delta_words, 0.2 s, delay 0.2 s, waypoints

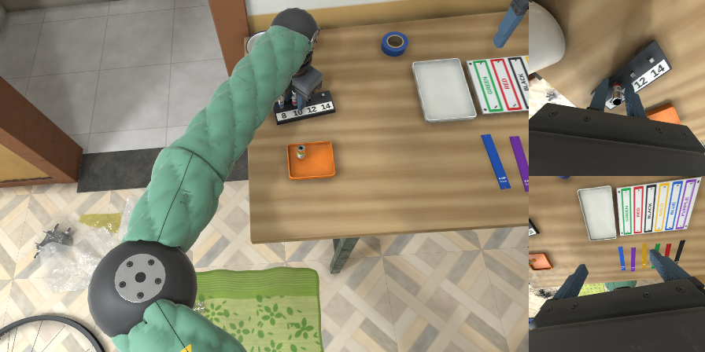R 409 528 472, 0 100 0, 98 0 17, 110. L 7 747 510, 0 100 0, 73 0 -68, 29. Camera 779, -8 92 39, 100 8 0

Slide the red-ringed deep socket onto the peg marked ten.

R near 1 tipaway 0 L up 21 tipaway 0
